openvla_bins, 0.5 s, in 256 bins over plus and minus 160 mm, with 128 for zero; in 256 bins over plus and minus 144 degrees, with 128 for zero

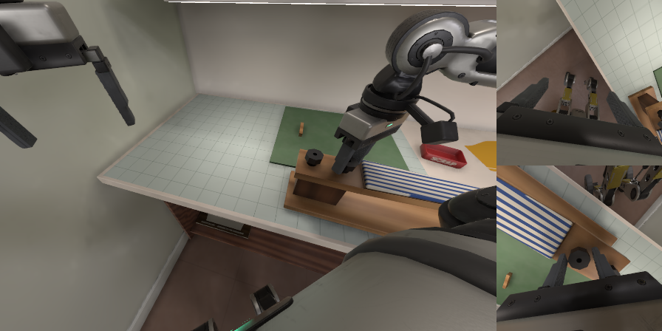R 213 -6 355, 0 70 72, -88 34 -33, 47. L -235 -56 230, 0 69 72, 90 -31 30, 110. Base. Camera 396, 0 -69 -72

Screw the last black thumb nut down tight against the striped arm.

128 128 128 128 91 89 109 128 128 128 128 128 128 255 128 128 128
